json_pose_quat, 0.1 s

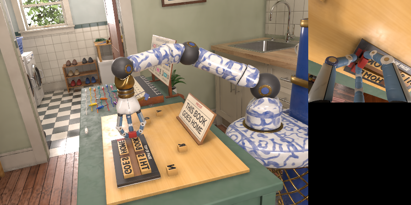R 597 5 54, 0 -4 -100, -1 100 -4, 25, tips 0 -16 144, 21 8 146, -21 9 146. Base. Camera 645 862 480, -16 -92 -35, -97 21 -11
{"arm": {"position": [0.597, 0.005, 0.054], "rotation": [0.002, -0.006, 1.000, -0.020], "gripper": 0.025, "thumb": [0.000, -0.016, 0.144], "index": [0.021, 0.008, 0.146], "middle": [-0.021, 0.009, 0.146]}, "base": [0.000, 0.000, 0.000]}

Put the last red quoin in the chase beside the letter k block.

{"arm": {"position": [0.596, 0.004, 0.061], "gripper": 0.010, "thumb": [0.000, -0.017, 0.144], "index": [0.014, 0.008, 0.144], "middle": [-0.013, 0.008, 0.144]}}
